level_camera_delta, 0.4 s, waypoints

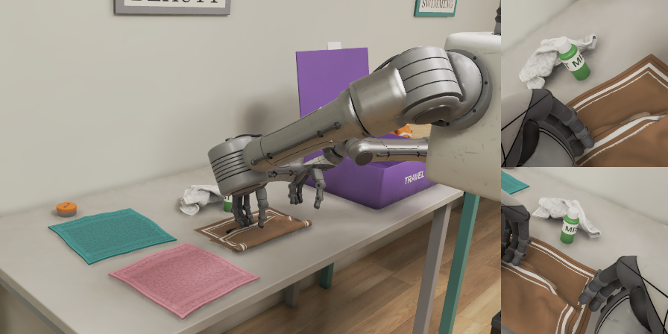R 198 594 1533, -7 96 -28, -70 15 70, 63, tips 12 11 134, 25 91 135, 7 91 135, -12 91 132. L 54 634 1458, 20 97 -11, 69 -22 -69, 29, tips 15 -28 135, 25 -73 135, 6 -73 135, -11 -74 131. Base. Camera 667, 2 31 95, 100 -7 0

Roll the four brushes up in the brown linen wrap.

R496501503500500500497t500502500i500498500m500498500r500498500 L499494500500500500502t500500500i501499501m500497501r500499500 B500500500
